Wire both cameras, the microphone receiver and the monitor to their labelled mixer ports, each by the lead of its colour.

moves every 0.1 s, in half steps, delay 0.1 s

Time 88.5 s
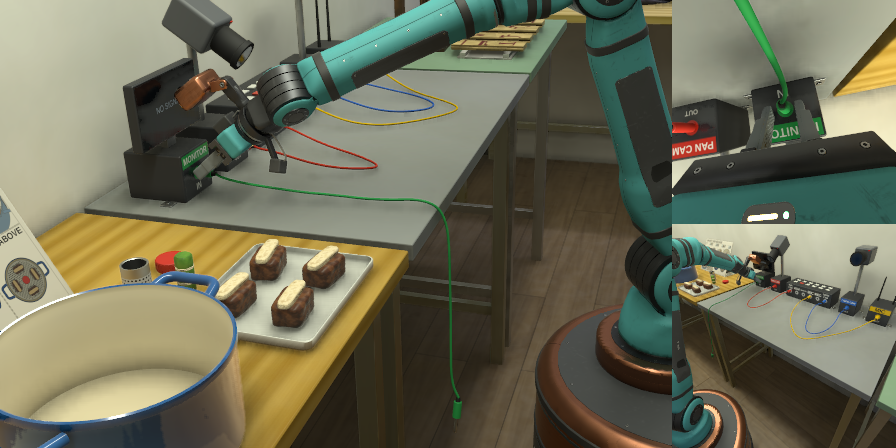C524 R432636613428564528464501407030

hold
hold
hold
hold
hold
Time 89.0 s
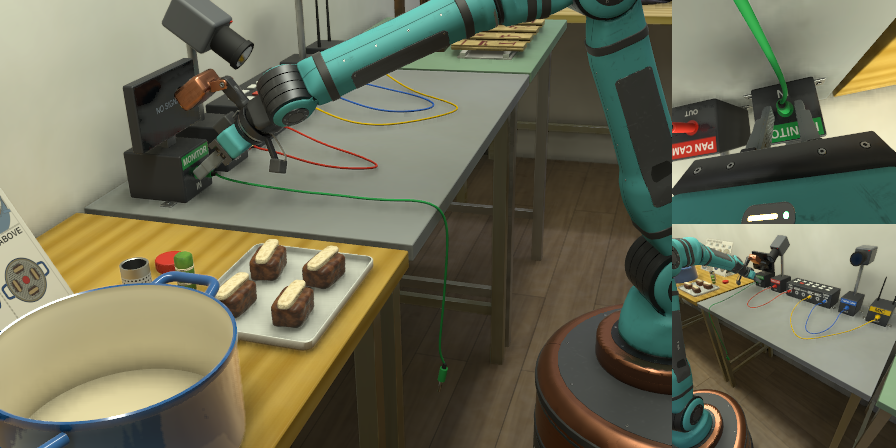C524 R432636613428564528464501407030

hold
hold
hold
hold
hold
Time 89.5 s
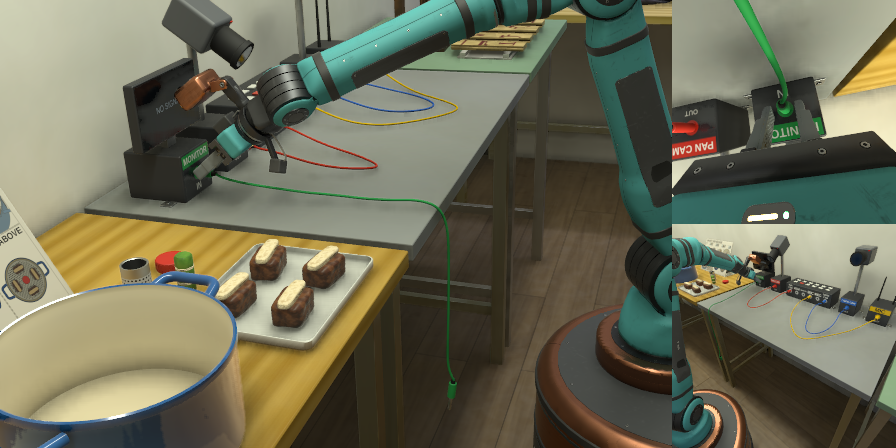C524 R432636613428564528464501407030

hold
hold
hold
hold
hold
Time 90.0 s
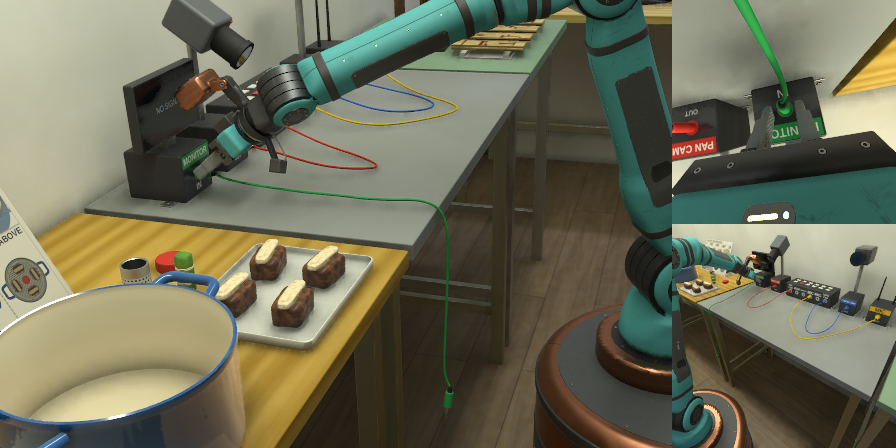C524 R432636613428564528464501407030

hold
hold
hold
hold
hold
